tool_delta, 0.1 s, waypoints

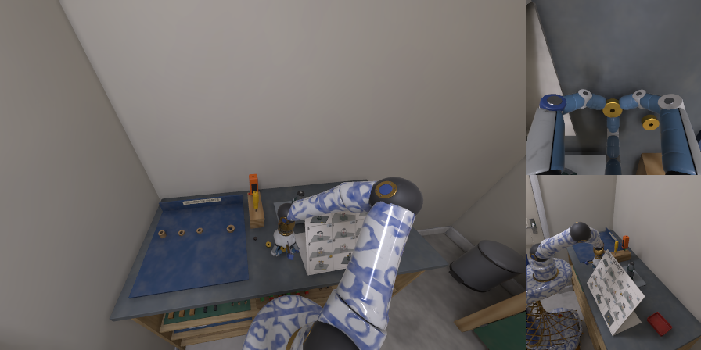R 89 745 414, 0 100 0, -93 0 37, 21, tips 0 -20 131, 16 8 132, -15 8 132. Base. Camera 754, 0 61 79, 100 0 0

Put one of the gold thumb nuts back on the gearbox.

R456529445500500501485t500503499i493497496m506497497 B500499500
